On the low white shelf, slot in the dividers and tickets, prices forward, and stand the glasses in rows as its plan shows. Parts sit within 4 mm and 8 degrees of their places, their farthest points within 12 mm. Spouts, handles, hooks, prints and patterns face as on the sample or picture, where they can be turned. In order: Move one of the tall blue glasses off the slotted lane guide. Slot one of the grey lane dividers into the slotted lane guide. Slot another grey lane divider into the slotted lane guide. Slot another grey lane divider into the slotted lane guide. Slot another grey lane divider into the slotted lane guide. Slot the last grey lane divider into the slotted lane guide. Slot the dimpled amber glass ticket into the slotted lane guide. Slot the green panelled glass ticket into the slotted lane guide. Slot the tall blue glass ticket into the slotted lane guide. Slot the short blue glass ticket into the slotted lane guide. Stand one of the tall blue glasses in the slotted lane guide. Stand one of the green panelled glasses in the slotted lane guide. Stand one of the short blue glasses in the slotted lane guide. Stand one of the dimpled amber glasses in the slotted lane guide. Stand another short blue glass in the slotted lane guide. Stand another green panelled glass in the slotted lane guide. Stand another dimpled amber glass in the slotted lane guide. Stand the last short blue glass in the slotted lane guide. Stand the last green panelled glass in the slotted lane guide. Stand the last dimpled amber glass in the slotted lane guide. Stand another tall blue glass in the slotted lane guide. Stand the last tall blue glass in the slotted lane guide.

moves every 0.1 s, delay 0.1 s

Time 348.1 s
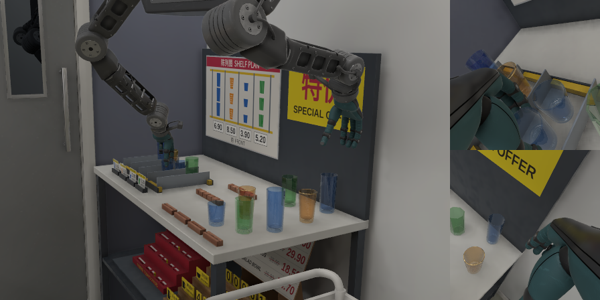C511 R577563580476597503566514574096t515488623i521606624m504606625r487607622e507492503 L448612726502600499495499400045t515486624i524426625m507426625r490458556e396500660

hold
hold
L500502500501500499500
L499505500
L499508499
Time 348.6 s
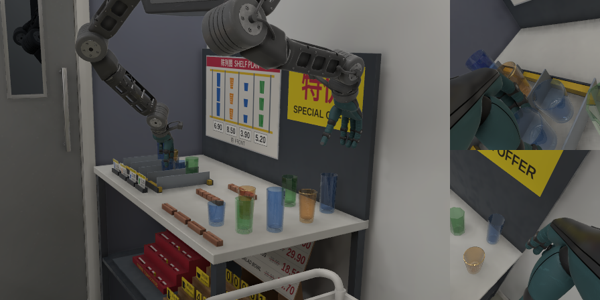C511 R577563580476597503566514574096t515488623i521606624m504606625r487607622e507492503 L448612726502600500495500400045t515486624i524426625m507426625r490458556e397500660

L499507500t501486498i499507499m499507498r500499500
Lt500495500i500502500m500503500
Lt500501500i500499500m500499500r500501500
Lt500503500i500497500m501497500r500501500
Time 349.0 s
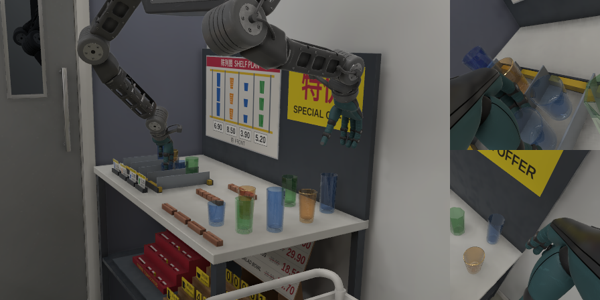C511 R577563580476597503566514574096t515488623i521606624m504606625r487607622e507492503 L448615726503600500495500400045t515486624i524426625m506426625r490457556e398502659

Lt500505500i500495500m500495500
Lt500507500i500490500m500490500r500501504
Lt500503500i500492500m500492500r500501506
Li500496500m500496500r500500507
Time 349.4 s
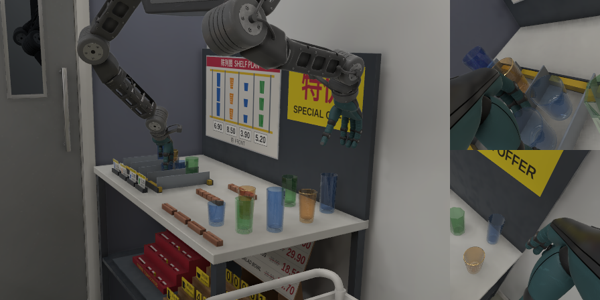C511 R577563580476597503566514574096t515488623i521606624m504606625r487607622e507492503 L448615726503600500495500400057t515491625i524420625m507419625r490459557e398502659

Lt500498500i500499500r500501506
L500500501m499499500
hold
Lm499498500r500500501
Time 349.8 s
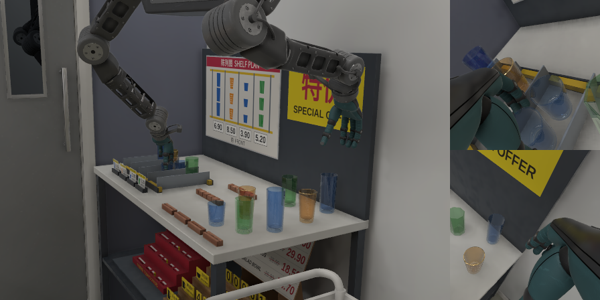C511 R577563580476597503566514574096t515488623i521606624m504606625r487607622e507492503 L448615726503600500495500400060t515491624i524415625m506417625r490460565e398502659

hold
hold
Lm500497500
L500494500
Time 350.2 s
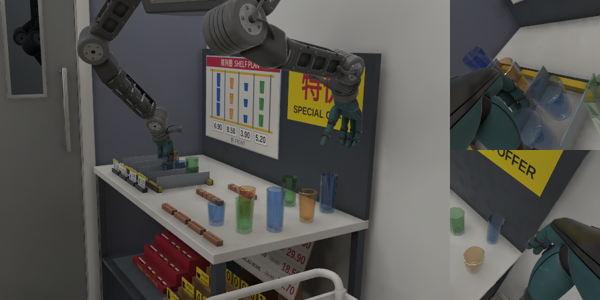C511 R577563580476597503566514574096t515488623i521606624m504606625r487607622e507492503 L448615726503600500495500400060t515491625i524415625m506416625r490460566e398502659

L501482500
L507473495500502500500t500502500i500498500m500496500
L517471488500504500500m500499500
L530475478500507500500t500502500e490488504
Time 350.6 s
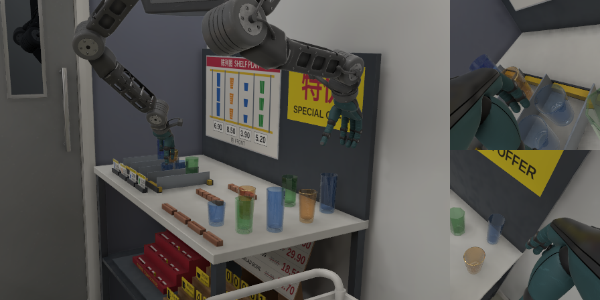C511 R577563580476597503566514574096t515488623i521606624m504606625r487607622e507492503 L449608725503600500494500400063t515492625i524414625m506412625r490460566e395498660

L540479472500510500500
L546484467500512500500
L549489465500513500500
L550493465500513500500e512513496
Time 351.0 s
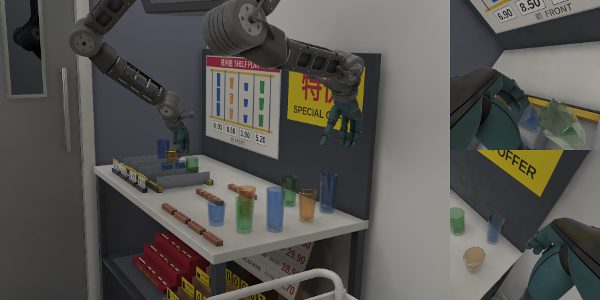C511 R577563580476597503566514574096t515488623i521606624m504606625r487607622e507492503 L465600713502600500480501402065t515493625i524414625m506413625r490460566e392496660

L550495465500513500500e515515497
L550496465500512500500e517517496
L550497464500512500500e519519495
L550498465500512500500
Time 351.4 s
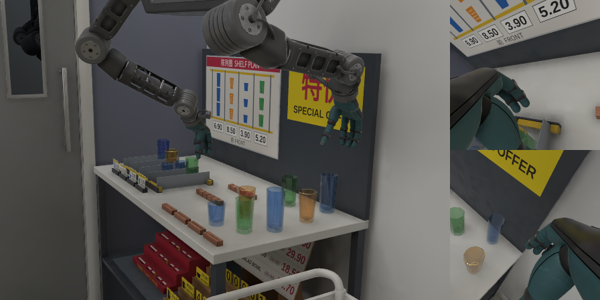C511 R577563580476597503566514574096t515488623i521606624m504606625r487607622e507492503 L485598699502600500464501407065t515493625i524414625m506413625r490460566e398502658

L550498465500513500500
L550498465500513500500
L549498465500513501500
L549498465500513501500e530517497
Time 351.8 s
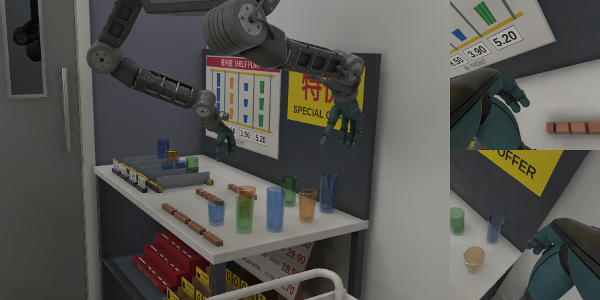C511 R577563580476597503566514574096t515488623i521606624m504606625r487607622e507492503 L505597686501600500448501415065t515493625i524414625m506413625r490460566e407510655

L549498465500512500500e532516498
L549498465500512500500
L550498464499512500500
L550498464499513500500
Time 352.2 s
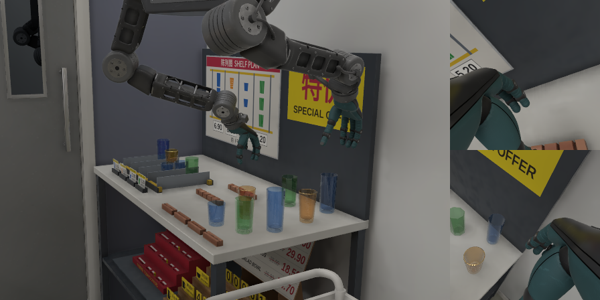C511 R577563580476597503566514574096t515488623i521606624m504606625r487607622e507492503 L525596672500600500434500425065t515493625i524414625m506413625r490460566e420517654

L549499465500513500500
L549501465500513500500e541510495
L549502465500512500500e543508495
L543505471500511500500
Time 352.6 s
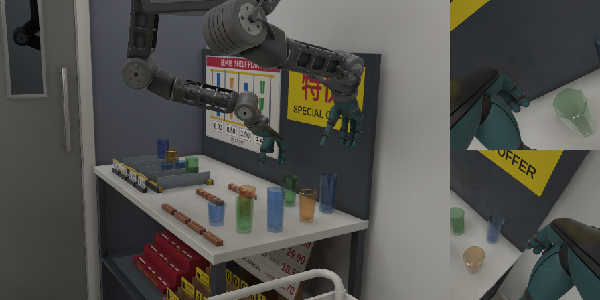C511 R577563580476597503566514574096t515488623i521606624m504606625r487607622e507492503 L544596658500600500422500438065t515493625i524414625m506413625r490460566e436522651

L532508477500508500500
L518508487500505500500
L508504494
hold
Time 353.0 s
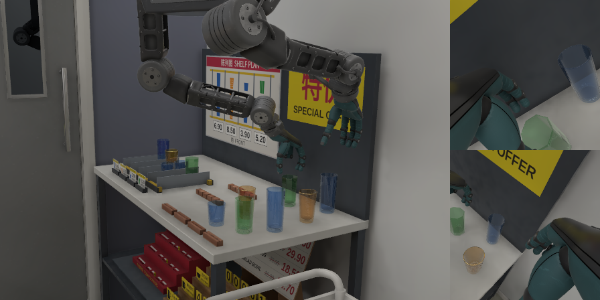C511 R577563580476597503566514574096t515488623i521606624m504606625r487607622e507492503 L556599650500600500416500446065t515493625i524414625m506413625r490460566e449523648

hold
hold
L499510500499501500500
L499519500
L500524500
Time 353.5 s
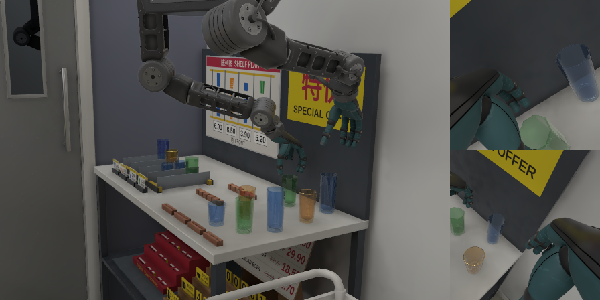C511 R577563580476597503566514574096t515488623i521606624m504606625r487607622e507492503 L556601650500600499415500447065t515493625i524414625m506413625r490460566e449523648

L500521500
L500513500
hold
hold
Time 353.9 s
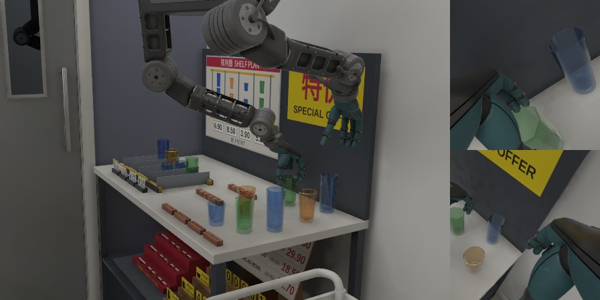C511 R577563580476597503566514574096t515488623i521606624m504606625r487607622e507492503 L556608650500600499415500447065t515493625i524414625m506413625r490460566e452524647

L500500500t500495500i500505500m500505500
hold
Li500505500m500505500
Lt500496500i500505500m500505500
Lt500496500i500505500m500505500
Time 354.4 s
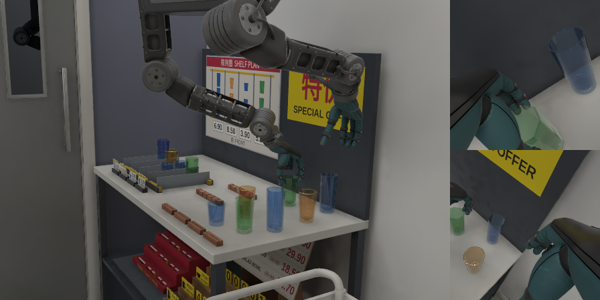C511 R577563580476597503566514574096t515488623i521606624m504606625r487607622e507492503 L556608650500600499415500447056t515489625i524418625m506417625r490460566e452524647

Lt500496500i500505500m500505500
Lt500501500i500501500m500505500
Lt500499500m501500500
Lt500492499i499503499m500502499r500500499
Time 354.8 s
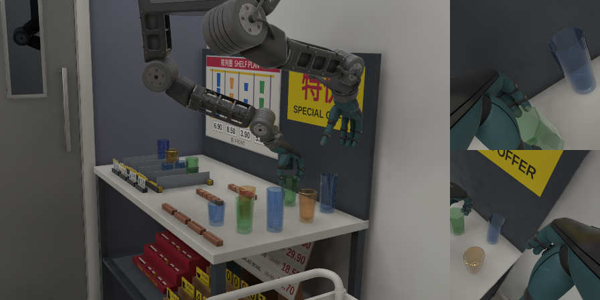C511 R577563580476597503566514574096t515488623i521606624m504606625r487607622e507492503 L556608650500600499415500447050t515487625i524422625m506423625r490460566e452524647

Lt501484498i499507499m500504499r500500497
L500499500t501482497i499509499m500508498
L500492500r500500497
L500485500t501482497i499510499m500509498r500500497
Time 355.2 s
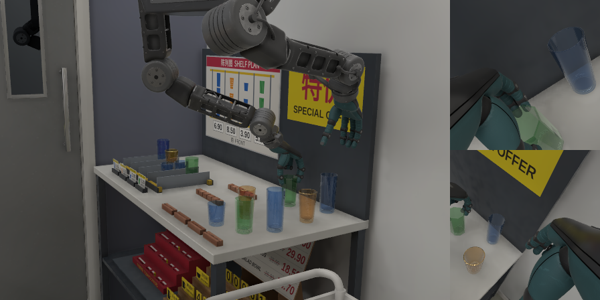C511 R577563580476597503566514574096t515488623i521606624m504606625r487607622e507492503 L556608650500600499415500447047t515485624i524423625m506422625r490460563e452524647

L500481501
L500482501r500500497
L501488500
Lr500499497
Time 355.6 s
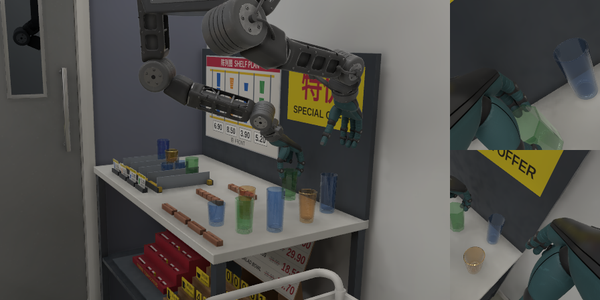C511 R577563580476597503566514574096t515488623i521606624m504606625r487607622e507492503 L556602650500600499415500447047t515485624i524423625m506423625r490460560e449524648

hold
hold
L493491502500498501500r500499499e492499505
L485482505500496500500
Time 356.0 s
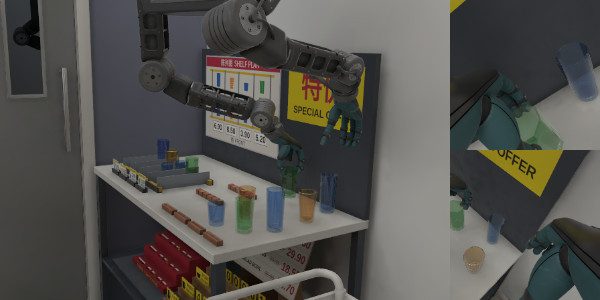C511 R577563580476597503566514574096t515488623i521606624m504606625r487607622e507492503 L556601650500600499415500447047t515485624i524423625m506423625r490459557e449524648

L468477511500491500500
L455479516500486500500r499499499
L446482519500484500500
L445485521500483500500e452489499
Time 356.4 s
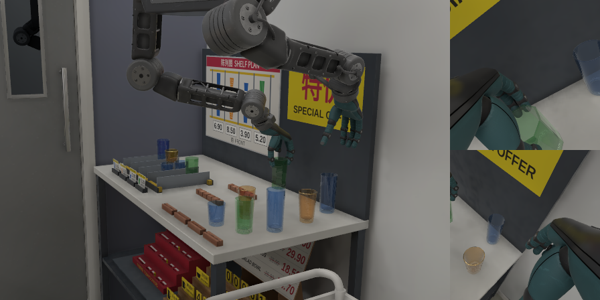C511 R577563580476597503566514574096t515488623i521606624m504606625r487607622e507492503 L545593653500600499422499438047t515485624i524423625m506423625r490458556e438523649

L444488523500483500500
L444490524500482500500
L445492525500482500500
L446492526500482500500e461480501
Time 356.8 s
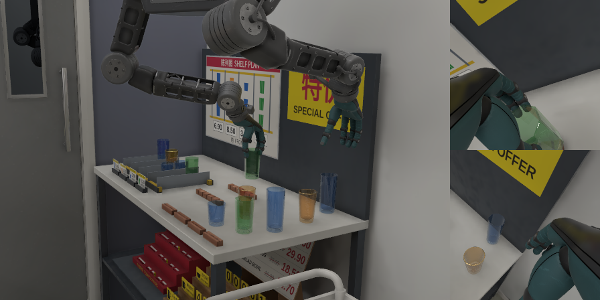C511 R577563580476597503566514574096t515488623i521606624m504606625r487607622e507492503 L523588662501600499439499421047t515485624i524423625m506423625r489457556e418517648

L446492529500482500500
L446492530500482500500
L448493531500483500500
L449492532500483500500e471476506
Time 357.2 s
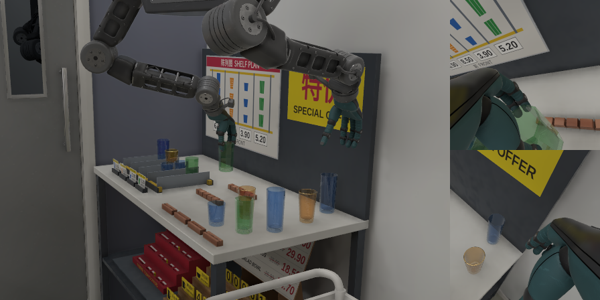C511 R577563580476597503566514574096t515488623i521606624m504606625r487607622e507492503 L501585673502600498460499408047t515485624i524423625m506423625r489457556e403509648

L450492534500482500500e473475509
L451492536500482501500e476475509
L452493537500482501500e479475508
L454495539500483500500e482477508
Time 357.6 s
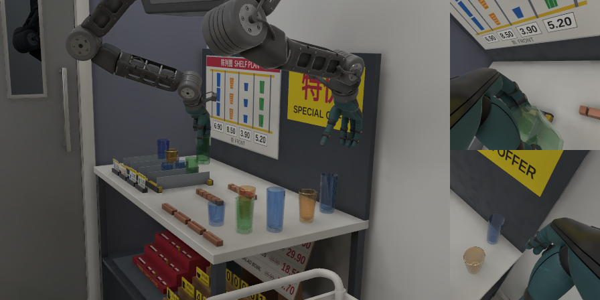C511 R577563580476597503566514574096t515488623i521606624m504606625r487607622e507492503 L481582686502600498483499401047t515485624i524423625m506423625r489457556e392498651

L456501538500483500500e487482507
L461509537500485500500e493490505
L472519528500488500500e501501500
L481528519500492500500e508511496
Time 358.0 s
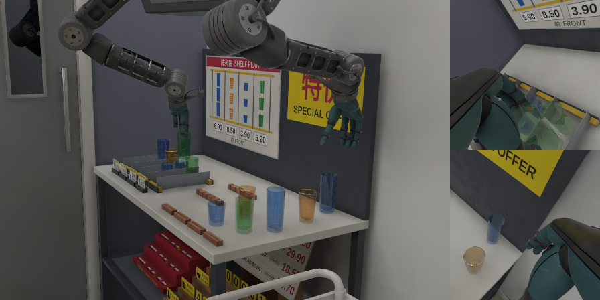C511 R577563580476597503566514574096t515488623i521606624m504606625r487607622e507492503 L464582701503600498506498400047t515485624i524423625m506423625r489457556e386491654

L492540509500496500500e515520493
L497548504e520525491
L500544500e520523492
L501531499e515517494
